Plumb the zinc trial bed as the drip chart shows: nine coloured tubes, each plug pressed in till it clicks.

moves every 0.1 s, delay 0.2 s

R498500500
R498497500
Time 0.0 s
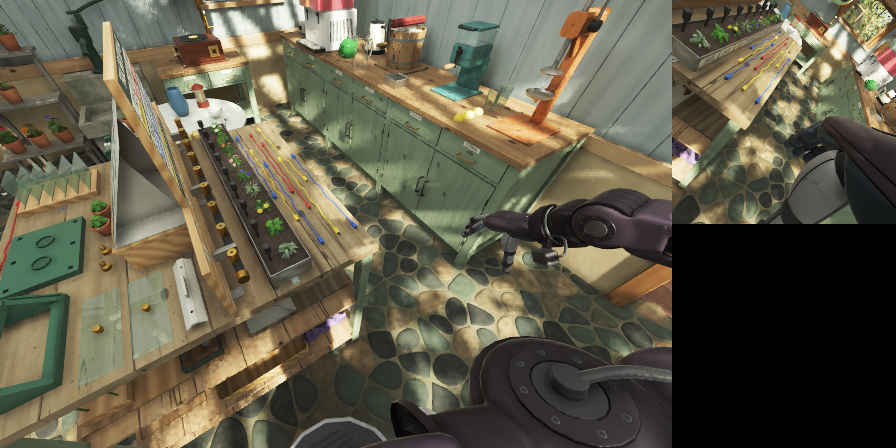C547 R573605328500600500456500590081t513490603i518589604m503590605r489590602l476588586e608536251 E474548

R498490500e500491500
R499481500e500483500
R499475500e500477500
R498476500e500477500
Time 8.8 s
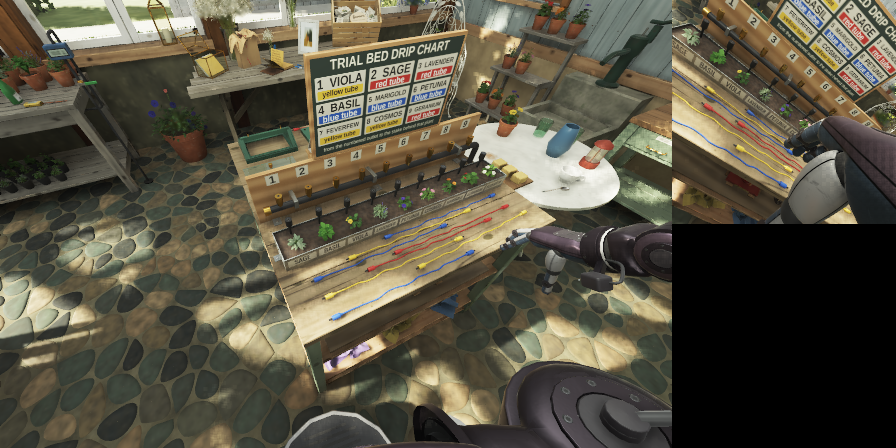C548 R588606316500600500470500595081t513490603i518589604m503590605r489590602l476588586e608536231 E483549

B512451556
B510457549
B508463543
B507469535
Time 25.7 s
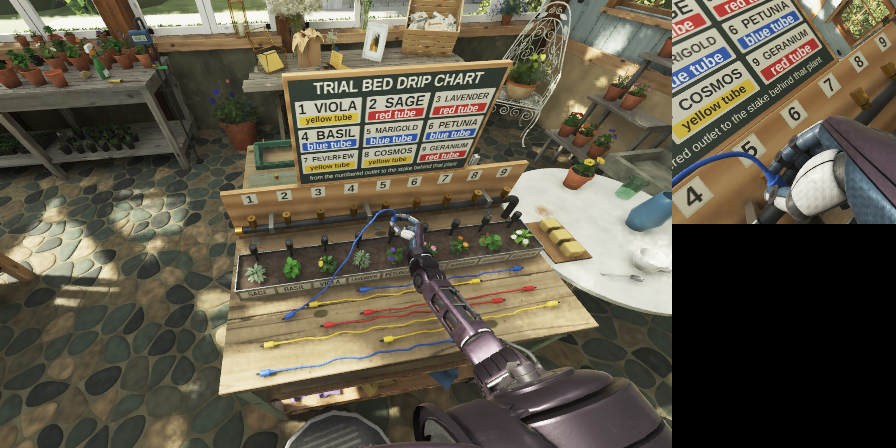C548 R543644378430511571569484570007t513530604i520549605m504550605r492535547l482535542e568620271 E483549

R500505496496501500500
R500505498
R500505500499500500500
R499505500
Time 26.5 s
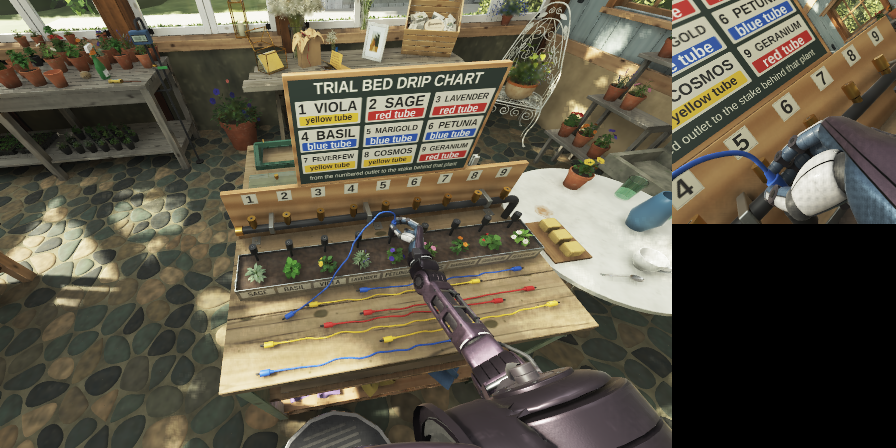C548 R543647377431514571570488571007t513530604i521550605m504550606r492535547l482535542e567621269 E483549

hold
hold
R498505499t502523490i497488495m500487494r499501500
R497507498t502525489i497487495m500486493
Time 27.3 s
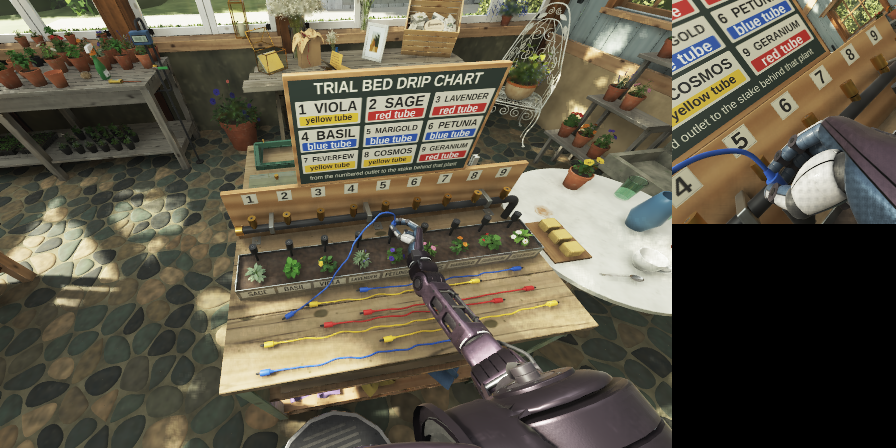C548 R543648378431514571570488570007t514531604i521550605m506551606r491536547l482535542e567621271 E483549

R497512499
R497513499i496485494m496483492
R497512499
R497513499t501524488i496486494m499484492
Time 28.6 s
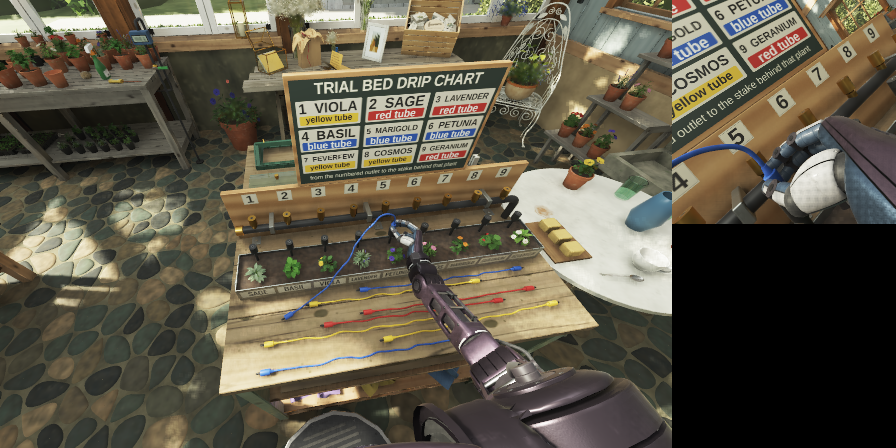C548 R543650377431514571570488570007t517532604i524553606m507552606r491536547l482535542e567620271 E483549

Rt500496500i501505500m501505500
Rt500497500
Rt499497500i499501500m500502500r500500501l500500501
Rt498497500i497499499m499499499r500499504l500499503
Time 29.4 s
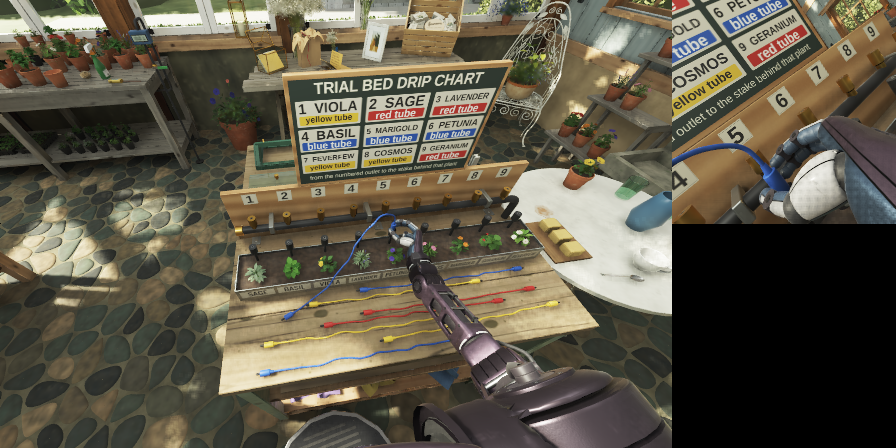C548 R543650377431514571570489570019t516525604i522557605m507557605r491535550l482534545e567621270 E483549

R517486466500497497500i499499500r500500502l501500501
R514483458499495494500l501500501
R509482453499492491500l501500501
R500484455499490488500r500499501l500500501
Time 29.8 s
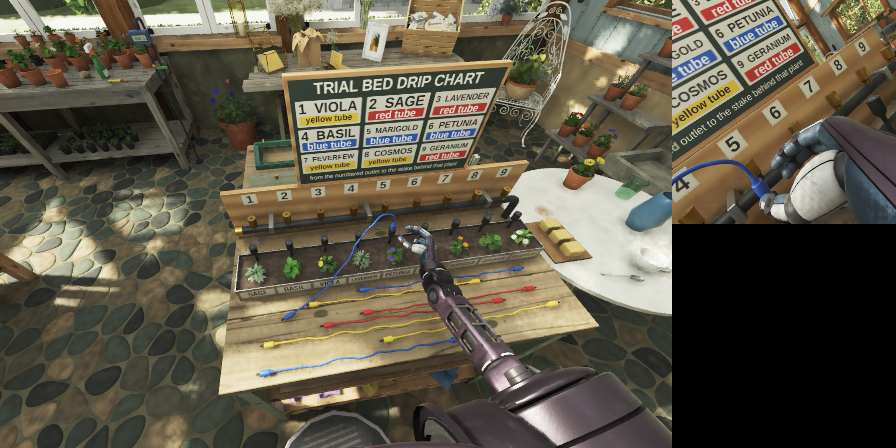C548 R550646366430517569568487572023t513522605i520557606m505557605r491535554l482533547e574620260 E483549

R492488462498488485500l500500501
R485493470498487484500l500500501
R481495476498487484500l500500501
R477497482498487485500
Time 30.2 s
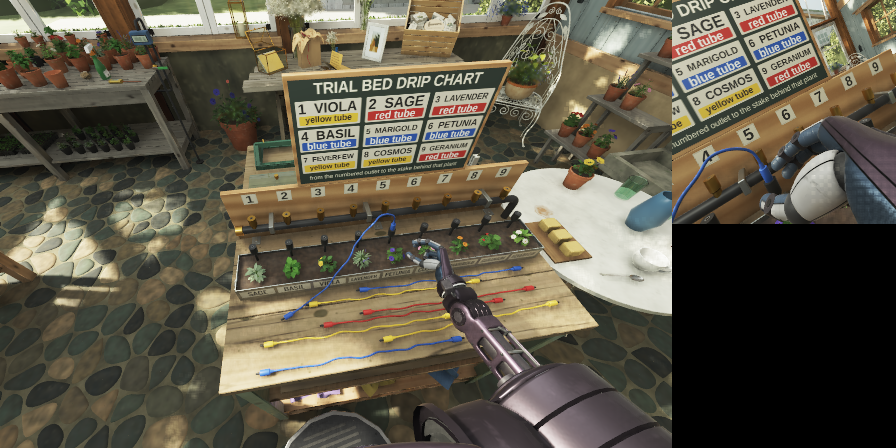C548 R550641349425532559555478581022t513522605i520557605m505557605r491534555l482533549e584614245 E483549

R474498485497487485500
R470500486497487484500l501500501
R468501487498487484500
R465501489498487484500
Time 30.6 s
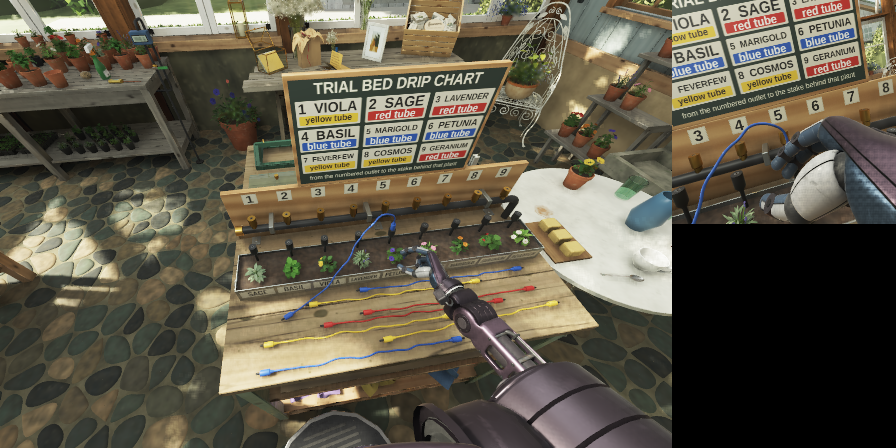C548 R541640341425549544534472590022t513522605i520557605m505557605r491534555l482533549e588611240 E483549

R462501490497488484500
R458502490497488484500
R456503491498487484500
R454504491497487484500
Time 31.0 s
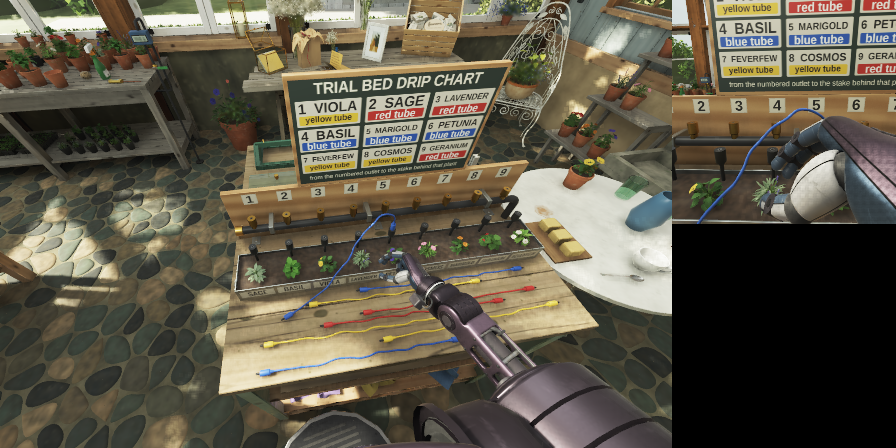C548 R529641336430565532515470594022t513522605i520557605m505557605r491534555l482533550e584614241 E483549

R452505492497487484500
R450505492497487484500
R449506492498487484500
R450507492497488485500
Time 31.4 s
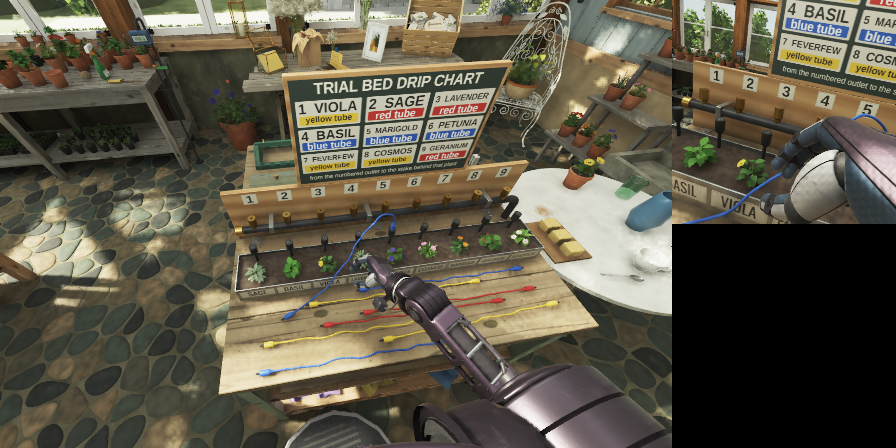C548 R509644332444581516489473596022t513522605i520557605m505557605r491534555l482533550e576620247 E483549

R449508492497488484500
R449510493497487484500
R450513494498487484500
R455518494497488484500
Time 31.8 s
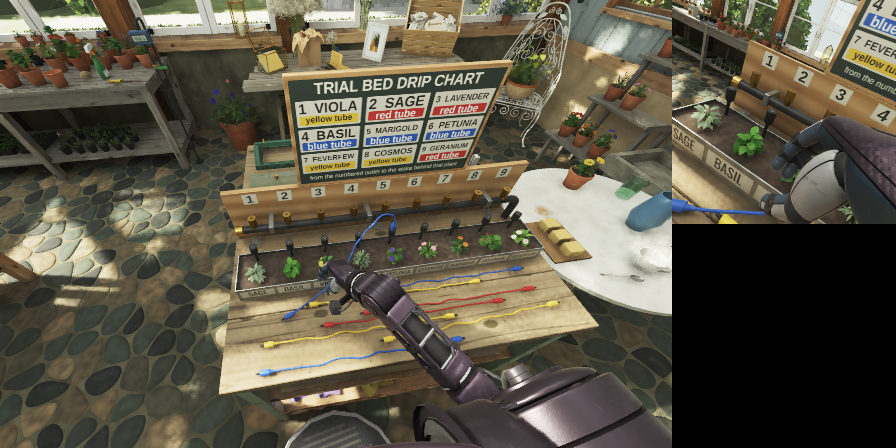C548 R490647328461592505468481593022t513522605i520557605m505557605r491534555l482533550e564625257 E483549

R459522494497488485500
R468526495498489487500
R477529497498491489500
R487527498499494492500
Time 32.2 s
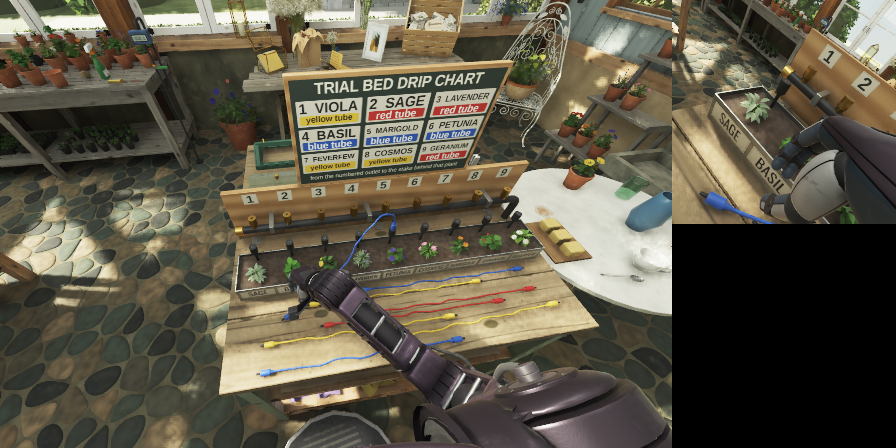C548 R474655326482598497450493586022t513522605i520557605m505557605r491534555l482533550e549627267 E483549

R494521499499496496500
R498513499
R499505499500500500500
hold
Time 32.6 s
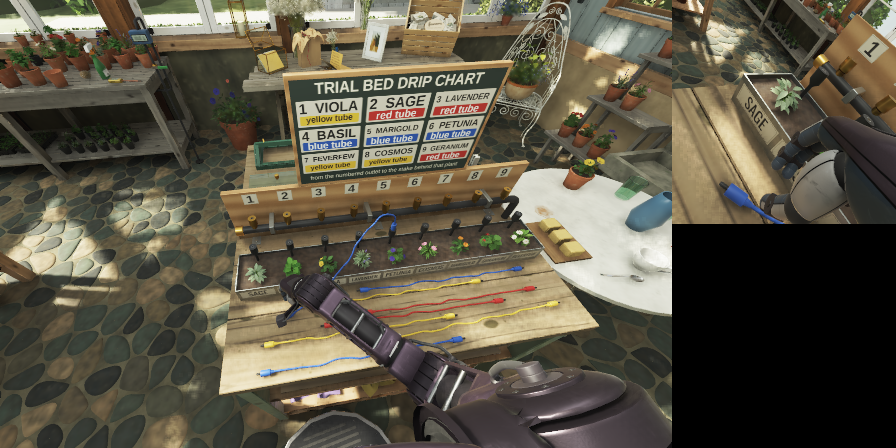C548 R469665325492599494443500582022t513522605i520557605m505557605r491534555l482533550e542627271 E483549

hold
hold
R497509497t500504499i500498499m500499499e500500499
R495518494500501500500t500509498i500495499m500496499r500500499l500500499e500500500
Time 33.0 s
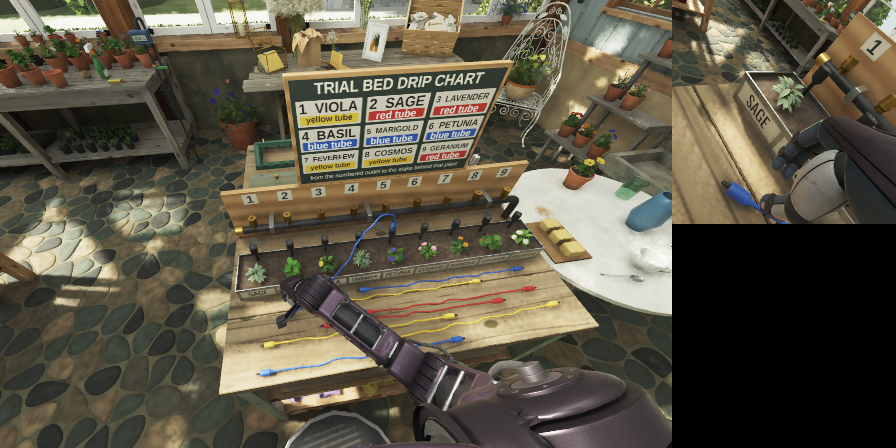C548 R469666325491599494443500582022t513522605i520557605m505557605r491534555l482533550e542627271 E483549

R495523494500502500500t500504499i500499500m500499500r501500500l500499500e501500502
R496523495t500507498i500497499m500497499r500500499l500500499e499500501
R497520497t500496501i500501501m500500501r500500501l500500501
R497516498
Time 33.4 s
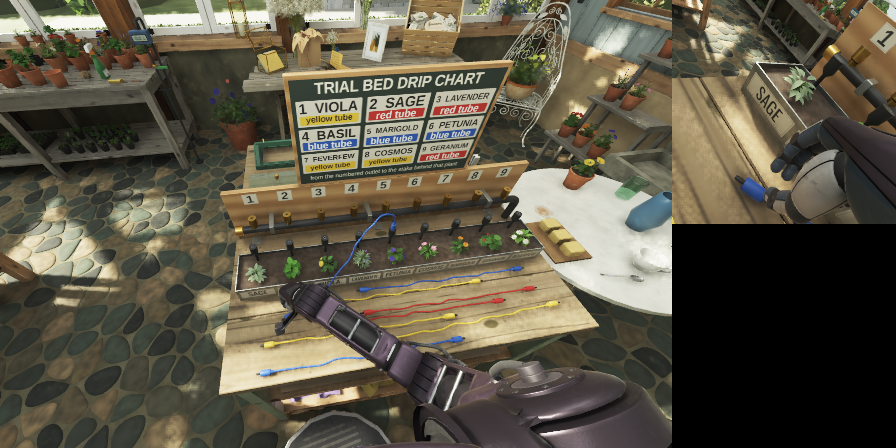C548 R468673324491599494444500583014t513528603i520554605m505555605r492534555l482533550e542627271 E483549

R498512499m500500501
R498509499
R499505499
hold
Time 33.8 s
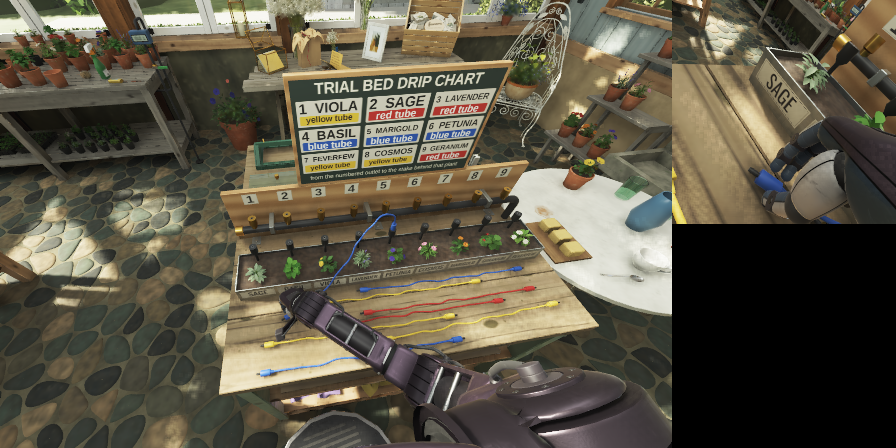C548 R467678323491599494444500583017t513525604i520555606m505555606r492534556l482533550e541627270 E483549

hold
Rt500505500i500493500m500495500
hold
Rt500505500i500493499m500494500
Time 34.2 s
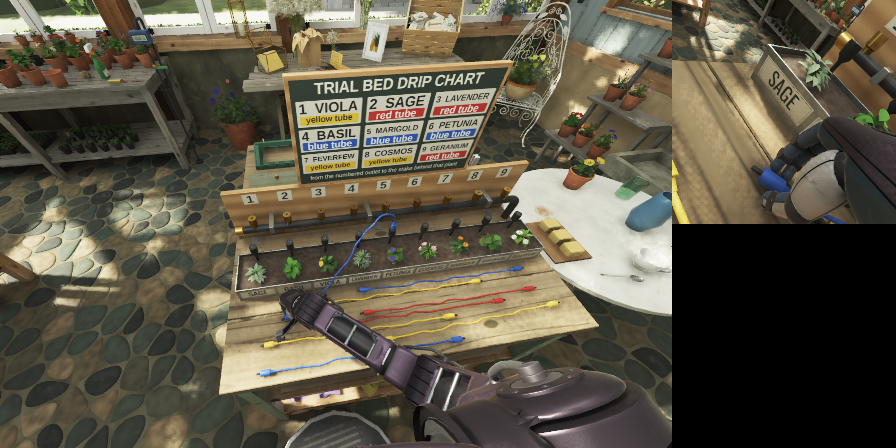C548 R467680323491599494444500583017t513524604i520555606m505554605r492534556l482533550e540628270 E483549

Rt500503499i500497499m500498499
Rt501510497i499495498m500496498r500500498l500500499
Rt502516494i498493497m500494496l501500498
Rt502518494i498491497m499493497r500500497
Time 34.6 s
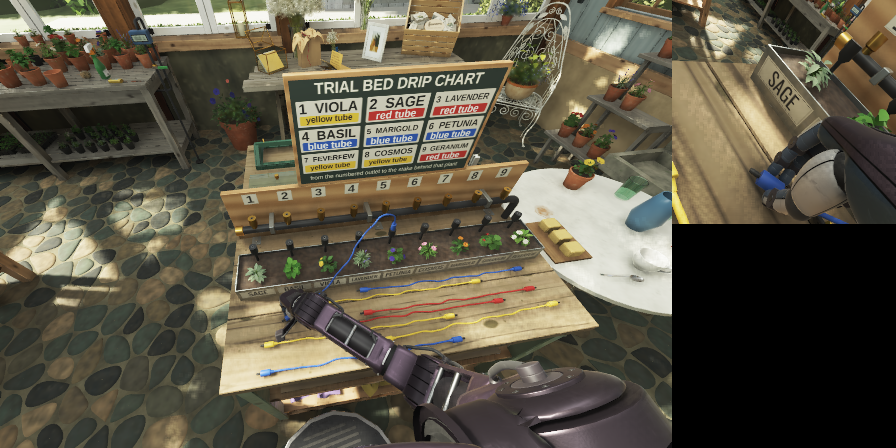C548 R467680323491599494444500583011t513526605i520549606m505550606r492534556l482533550e541628270 E483549

Rm499492497l501500498
Rr500500498l501500498
Ri498490496m500492496r500500498l500500498
Rr500500498l500500498
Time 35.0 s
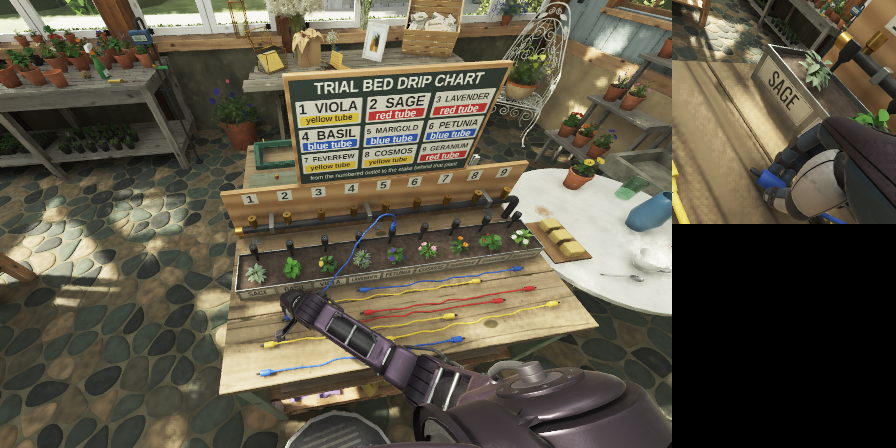C548 R467680323491599494444500583009t513528604i520549606m505550605r492534553l483533548e540628270 E483549

hold
R500496499501500499500i499491497r500500498l500500498
R501488499502500499500
R505480499505500498500
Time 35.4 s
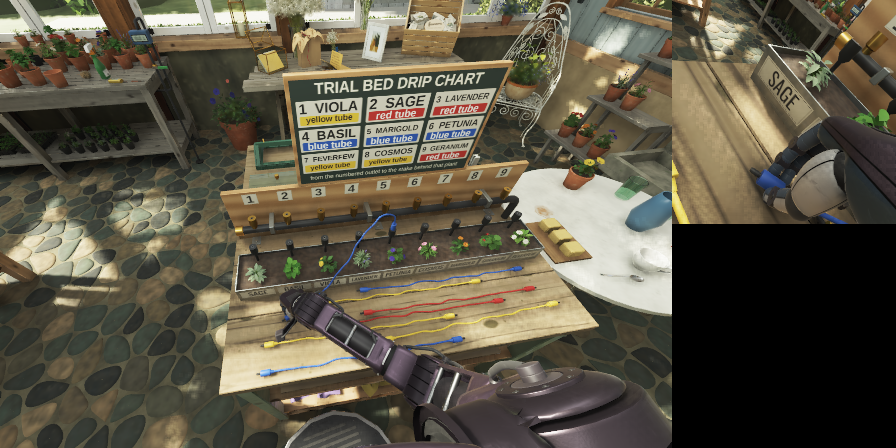C548 R467680323491599494444500583009t513528605i520549606m505549605r492534551l482533546e541628270 E483549

R510473500509499497500r500501498l500501499
R517470500513498495500
R523469500516498493500
R528470501517499492500
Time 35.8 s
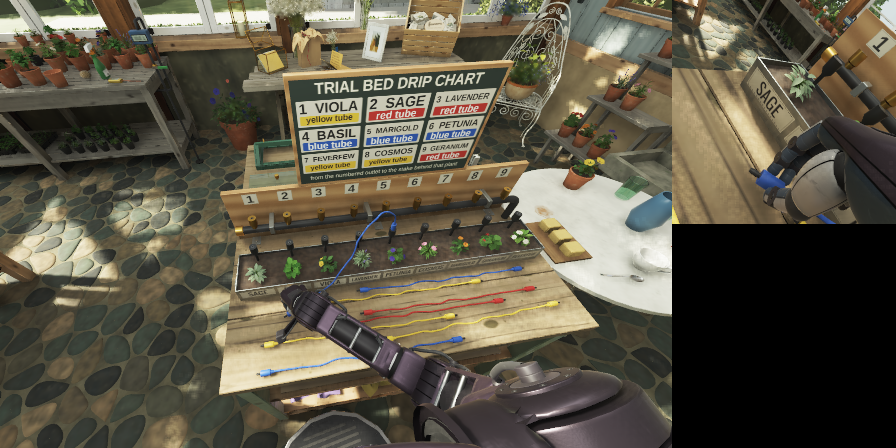C548 R470671323494600503444494582009t513528605i520549606m505550605r492534548l482534544e543628269 E483549

R531472502518499492500
R535475504518499491500
R538478504518499490500t502517494r499501499l500501499e534492493
R542480506518499490500e537489493
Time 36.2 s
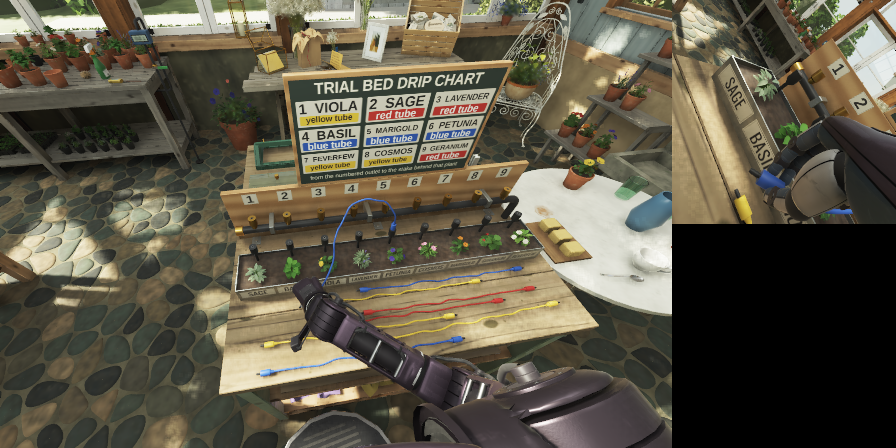C548 R480661324503597523441483579009t513528605i520549606m505550605r492534548l482534544e553627265 E483549

R544482507518500490500e537487492
R547483508518500489500
R548483509517500489500
R549484511516501488500
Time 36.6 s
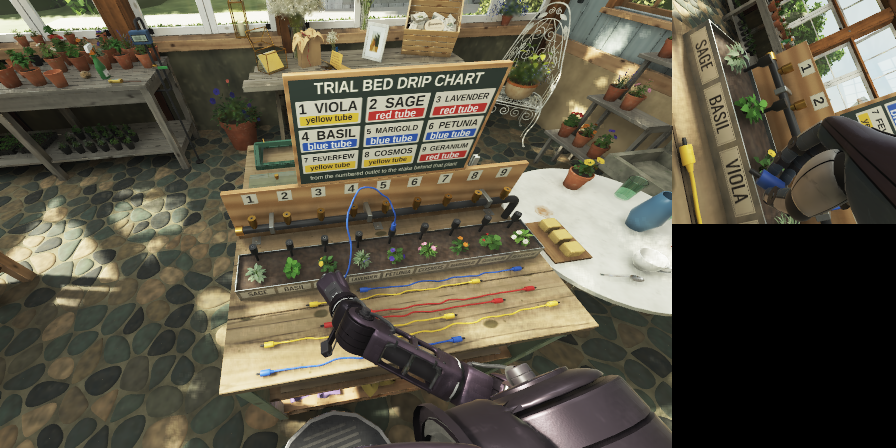C548 R500651328516586549437471572009t513528605i520549606m505550605r491535547l482535543e567623262 E483549

R551485513516501487500
R551486515515501487500e534475496
R550487518514501487500e532474499
R549487521514501486500e527475502
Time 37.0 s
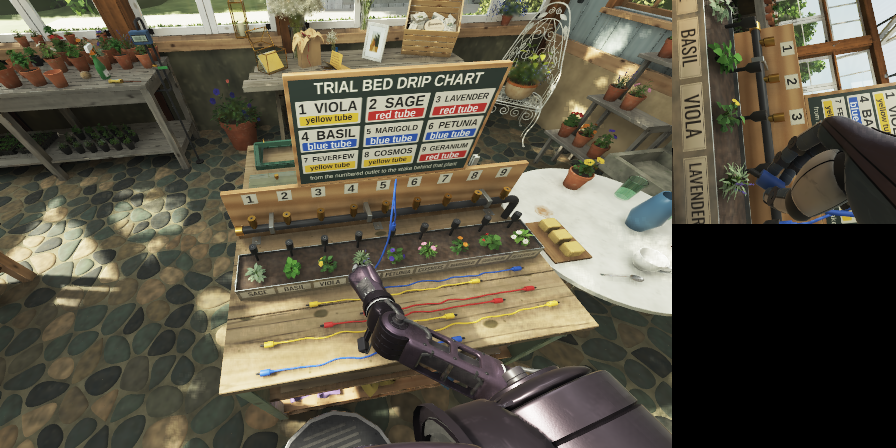C548 R520644333529569566432466565009t513528605i520549606m505550605r491535547l482535543e581615258 E483549

R547487525513501485500e522476505
R544487530511502484500e517479509
R539486537510502483500e511483514
R532487543509501482500e505488520
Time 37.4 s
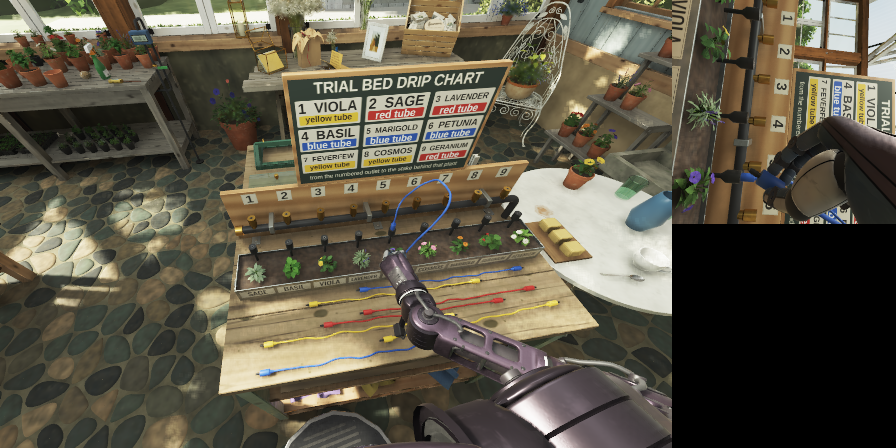C548 R540638343541549577426468560009t513528605i520549606m505550605r491535547l482535543e593605259 E483549

R525488548507500482500
R518490552505499483500
R513492554503499484500
R510495555501498486500
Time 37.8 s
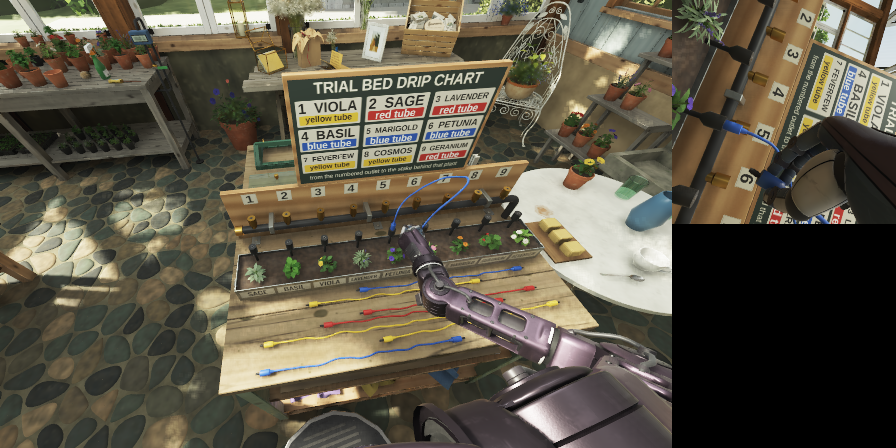C548 R553633360551529581420480557009t513528605i520549606m505550605r491535547l482535543e595600266 E483549

R508497555500498488500
R508500553499498491500
R508504549499499494500
R508507544499499496500
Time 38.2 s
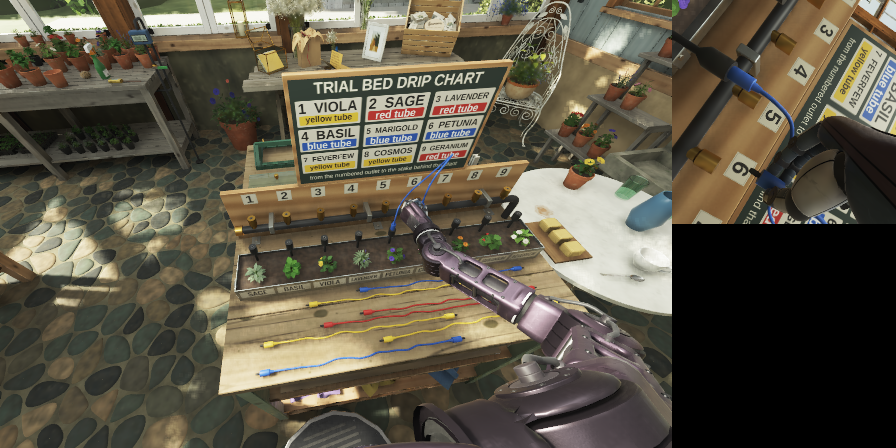C548 R558630382554517583417495555009t513528605i520549606m505550605r491535547l482535543e589601278 E483549

R508509538
R506510528500499499500e472507519
R503512516e477507512
R500510506499500500500e485506505
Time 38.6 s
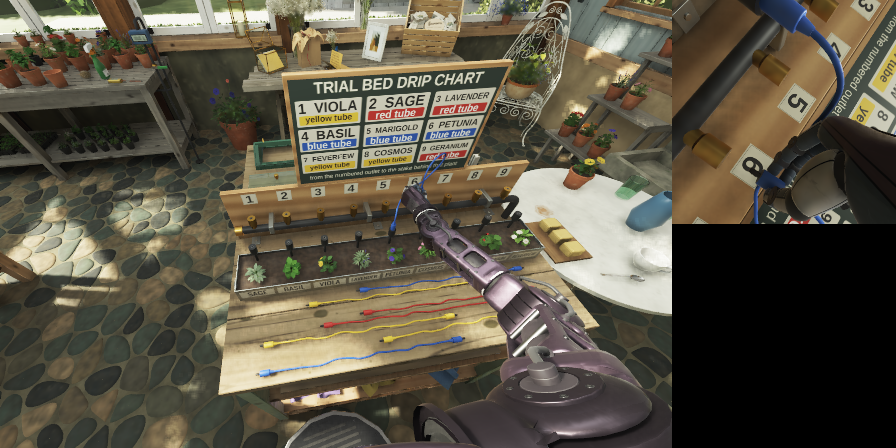C548 R563633399554515583416499554009t513528605i520549606m505550605r491535547l482535543e578603289 E483549

Re493504502
R499501499
hold
hold
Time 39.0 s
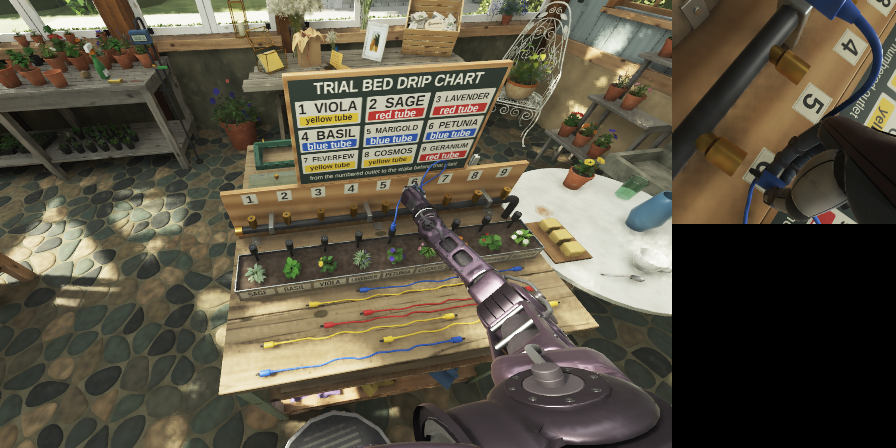C548 R563637403554515583416500554009t513528605i520549606m505550605r491535547l482535543e572606292 E483549

R499501498500500502500
R500503498500500503500
R500505498
R500505498
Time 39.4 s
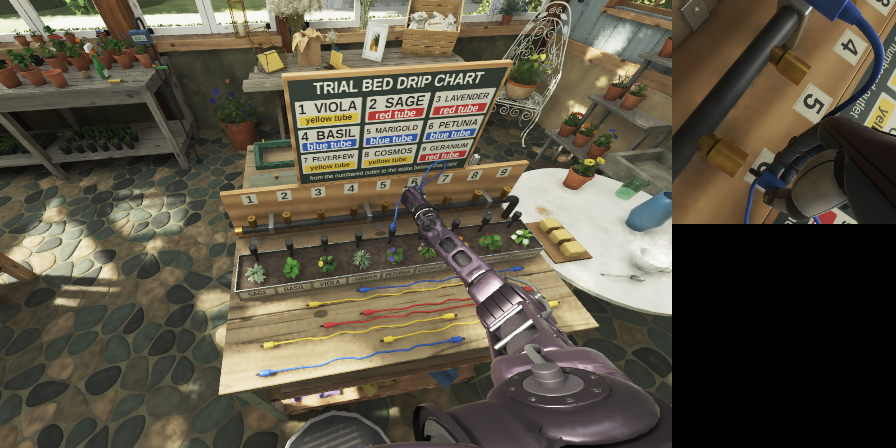C548 R563637402553516583416499554009t513528605i520549606m505550605r491535547l482535543e572606292 E483549

R499504498
R499503499
R499503499
R499504499
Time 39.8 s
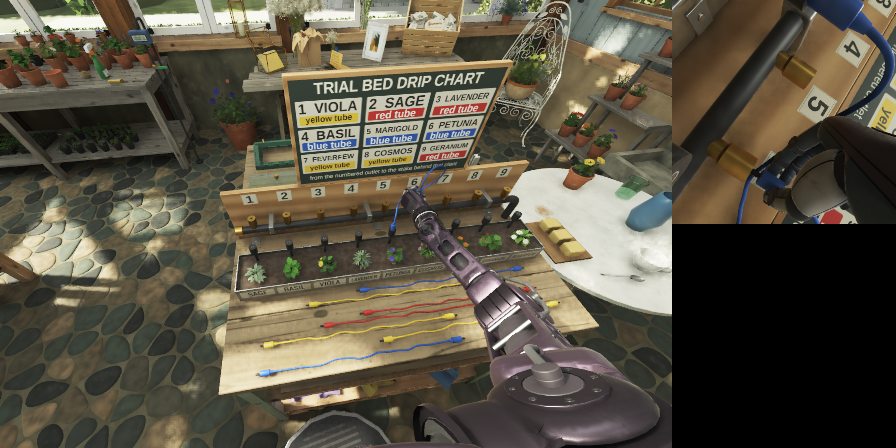C548 R564639402553517583416498554009t513528605i520549606m505550605r491535547l482535543e571606292 E483549

hold
R499502499
R499502499500500500500
hold
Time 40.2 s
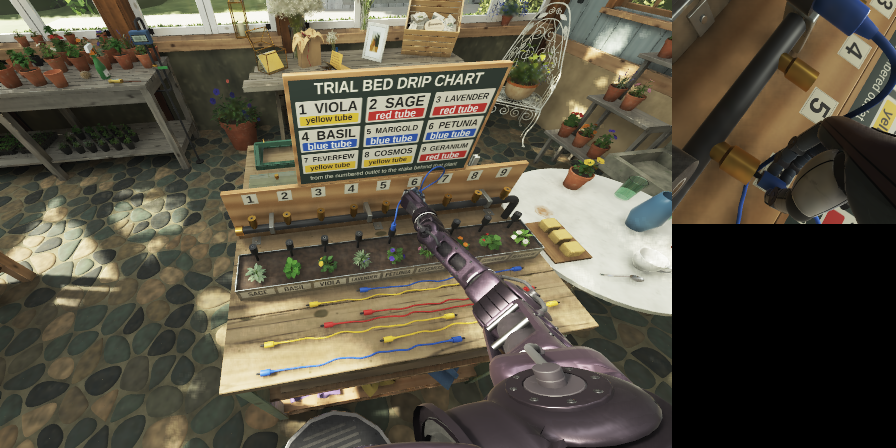C548 R564640403553516583416497554009t512528604i520549606m505550605r491535547l482535543e570606293 E483549

hold
hold
R500503499t504524490i497487495m499488495r500501500
R500505499t504526488i497486494m499487494
R501507498
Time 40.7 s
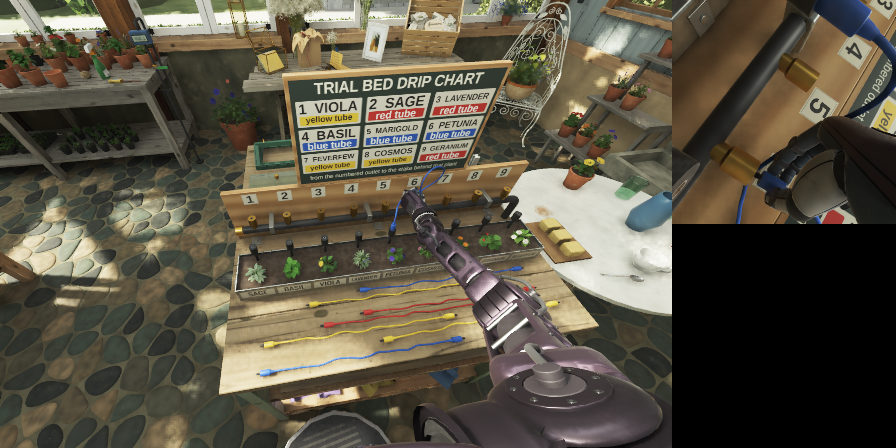C548 R564640403553516583416497554008t511528604i520549606m505550605r491535547l482535543e570606293 E483549

R501507498t505526488i497485494
R502509498m499486493
R502510498
R502511499
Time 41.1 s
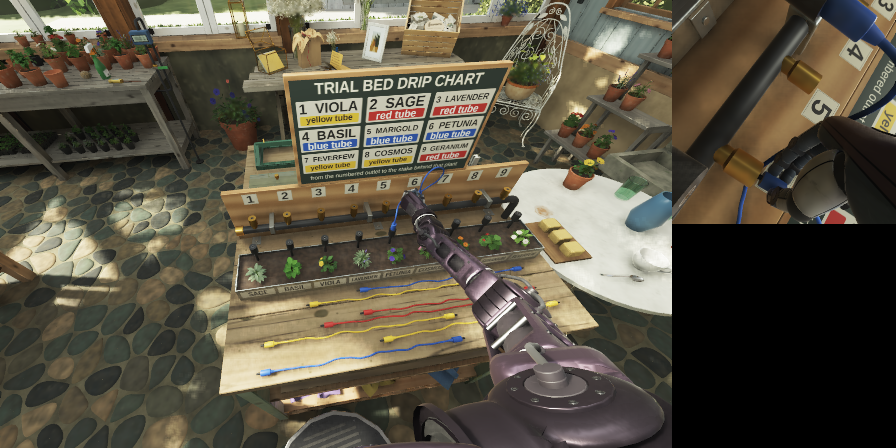C548 R564641403553516583416497554007t510529604i519548606m505550606r491536547l482535543e571606294 E483549

R502511499
R501512500
R501511500
hold
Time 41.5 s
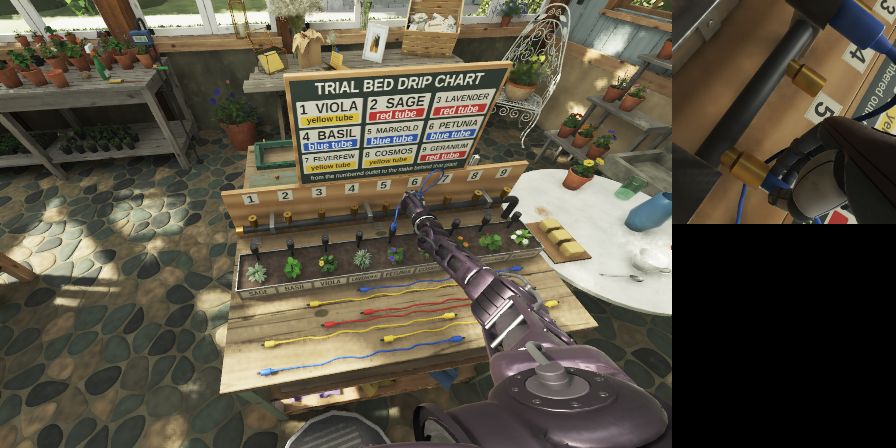C548 R564643403553515583416497554007t509530604i518549606m503550606r491536547l482535543e570605295 E483549

hold
hold
R500504499
R499500499t508525489
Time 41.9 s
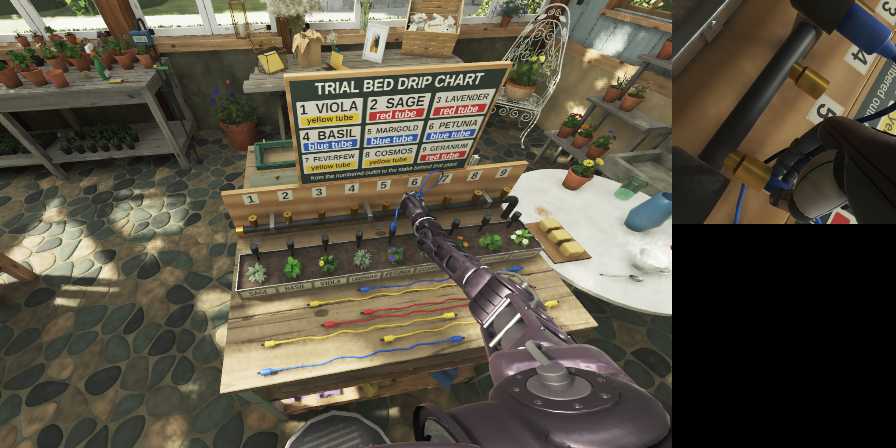C548 R564644403553515583416496554007t508530603i518549606m503550606r491536547l482535543e570605296 E483549

R499499499t507518493i500489496m502490495r500500501l500500501
Rt505505498i501499498m502498498r500500503l500499502
Rt504495501i501506500m501504500r500497506l501498506
Rt503494501i501506500m501505500r500498506l501499504
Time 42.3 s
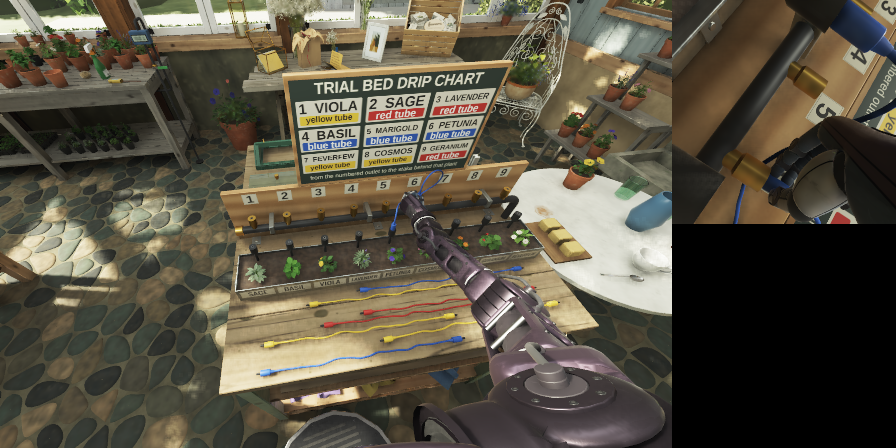C548 R564643402553516583416497554007t509530604i519549606m504550606r491536547l481535543e570606294 E483549

R499501499t503494501i501506500m501504500
Rt501497500l500500501
Ri501504500r500500502l500499502
R498498498t499498500i500504500m500502500
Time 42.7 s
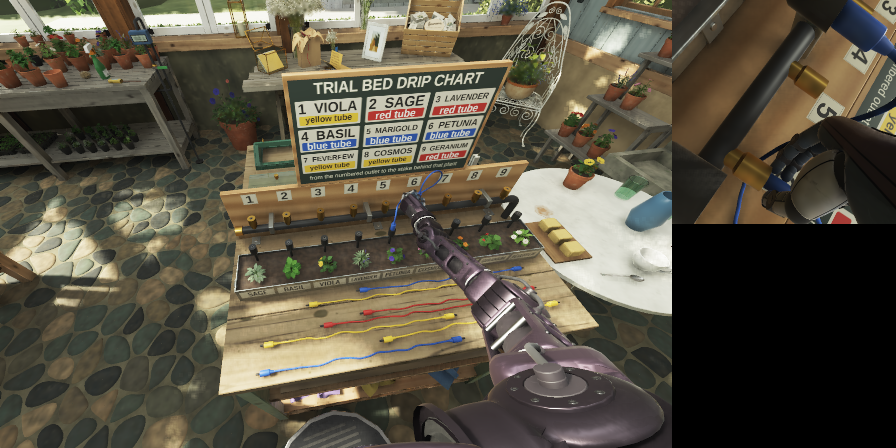C548 R564643402553516583416497554017t513524605i520554605m506555605r491534554l482533548e570606293 E483549

R494496491i500501500
R491493481
R490488469501501501500
R492486460501501503500
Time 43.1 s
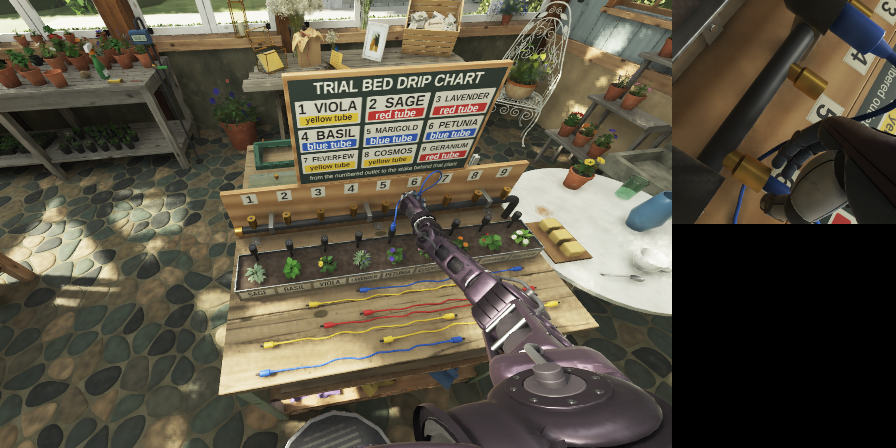C548 R563643401553517583416497554023t513522605i520558605m506557605r491534556l482532550e570607292 E483549

R496487452502502504500
R500490446502502506500
R502493443502503508500
R503495441502504510500
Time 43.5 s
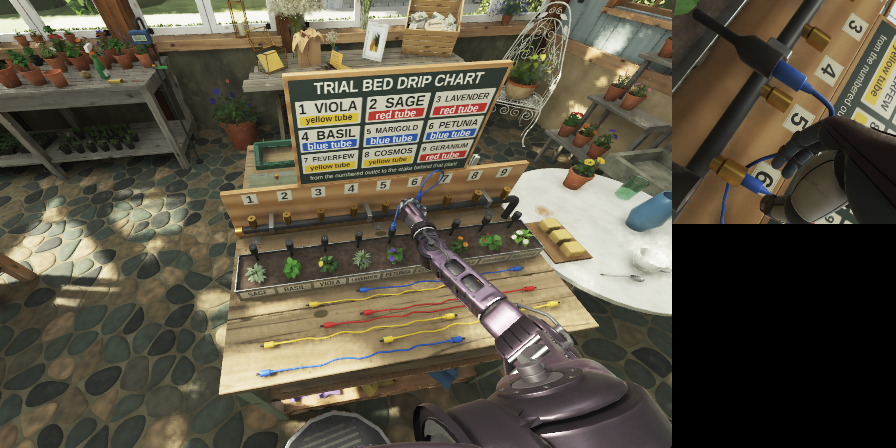C548 R560639386554518582417494555023t513521605i520558605m506557605r491534556l482532550e579611278 E483549

R504497440502504511500e519496451
R503499440502504513500e516495450
R502500440501504515500
R500502440500504517500
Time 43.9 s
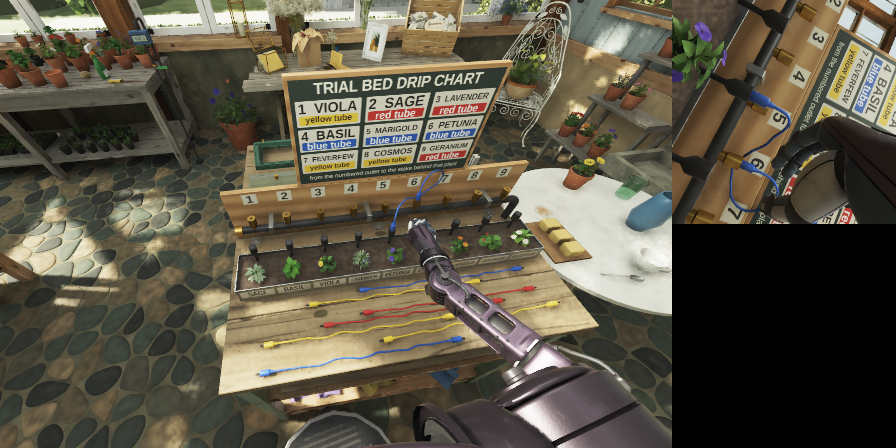C548 R561638363554524580421482559023t513521605i520558605m506557605r491534556l482532550e588609259 E483549

R498503442498504518500
R496504443496504519500
R494504449495504519500e501487458
R492505455493503518500
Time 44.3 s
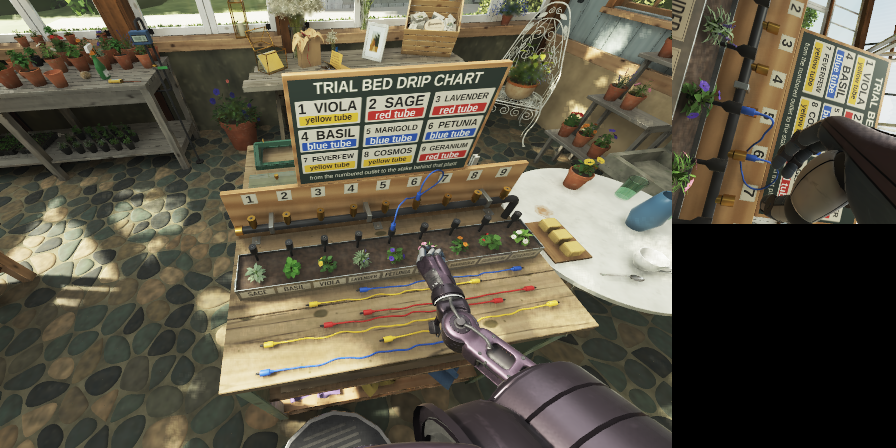C548 R562638340551537577430466563023t513521605i520558605m506557605r491534556l482532550e592607239 E483549

R489505463492502518500
R487505470490502518500
R485506477489502517500
R484506482488502516500
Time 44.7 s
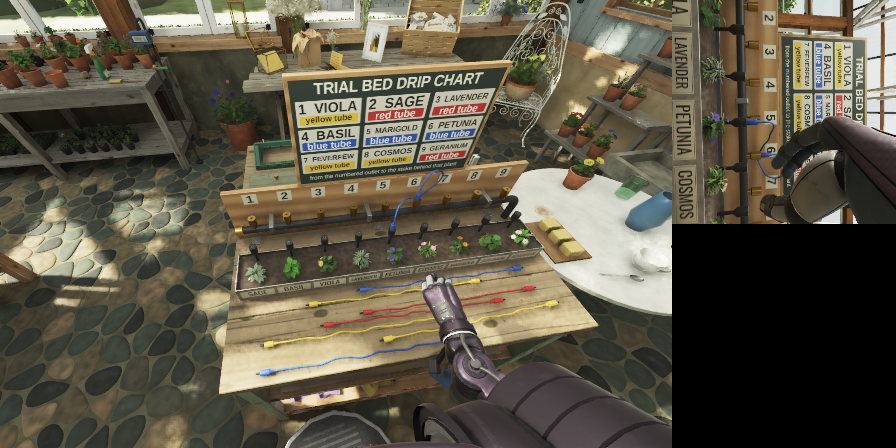C548 R559641321542556571443456569023t513521605i520558605m506557605r491534556l482532550e592601224 E483549

R483506486487502516500
R483506490486502515500e511493513
R482507493485502514500
R483507495484502514500
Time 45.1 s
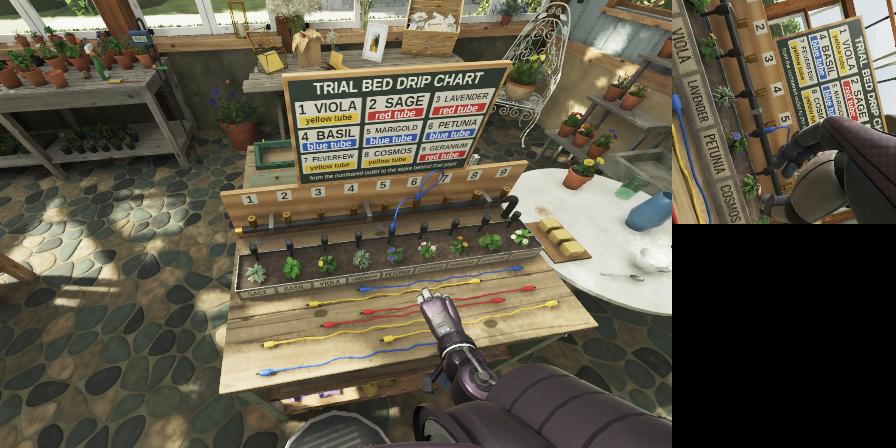C548 R553644313529575560455456578023t513521605i520558605m506557605r491534556l482532550e594598222 E483549

R483508497484502513500
R484509498484503512500
R485511500483503512500
R486513500483504512500
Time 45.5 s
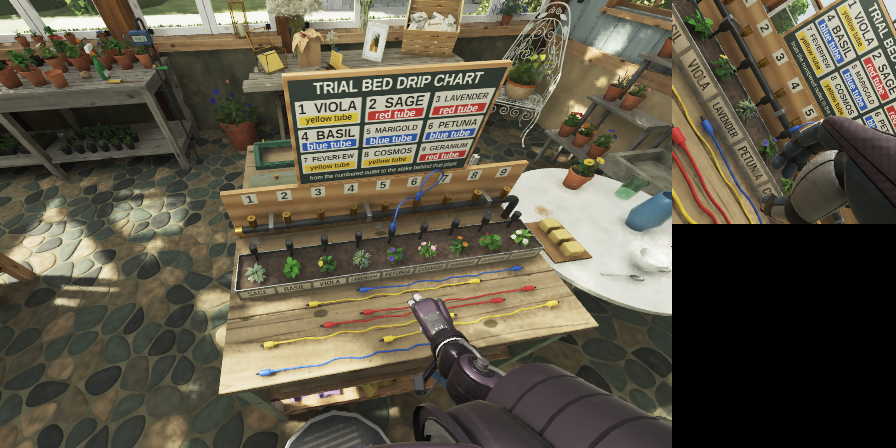C548 R547646310516588544464464586023t513521605i520558605m506557605r491534556l482532550e598597229 E483549

R487517501483504511500
R489520501483504510500
R491523501484503509500
R494526501486503507500
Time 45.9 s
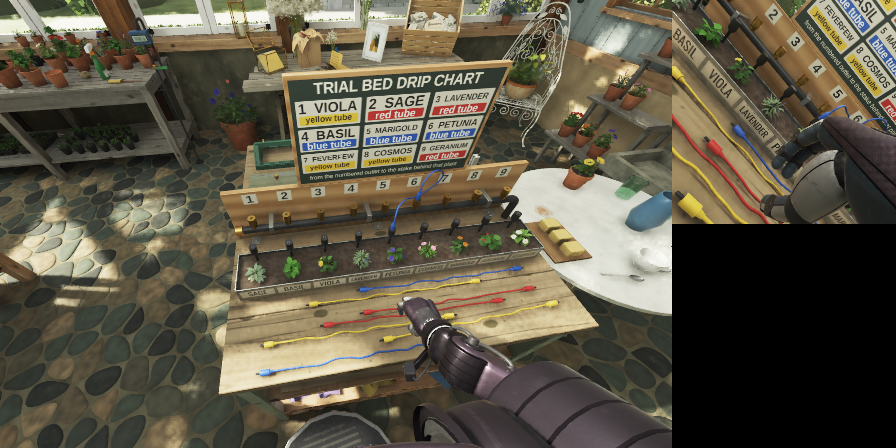C548 R540653308501598519475482595023t513521605i520558605m506557605r491534556l482532550e599598238 E483549

R496525501490503505500
R498521501494502503500
R499512500
hold
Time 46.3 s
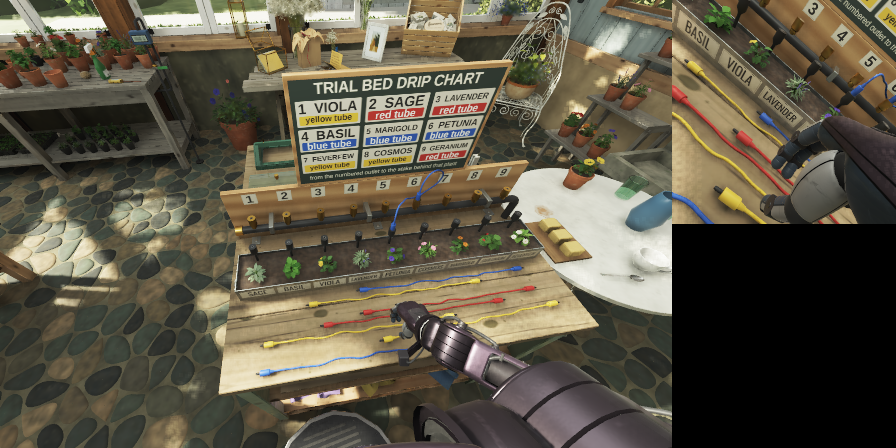C548 R538663308491600501480498598023t513521605i520558605m506557605r491534556l482532550e597601245 E483549

hold
R499500500
hold
R497506500499500500500t500504500i499499500m499498500
R495515499t501509498i499496499m499496499r500500499l500501499e495506501
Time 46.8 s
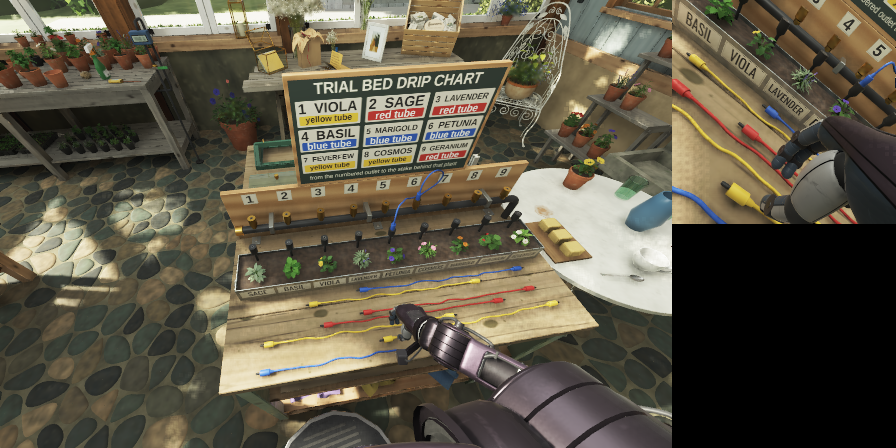C548 R538666308490599499481499598023t513521605i520558605m506557605r491534556l482532550e596602245 E483549

R493522498t500504500i500499500m500498500r501500500l501500500
R494524499t501508498i500496499m500496499r500500499l501500499
R495523499t500499500i500501500m500499500r500500501l500500501
R496520499500499500500t499496501i500499501m500501501
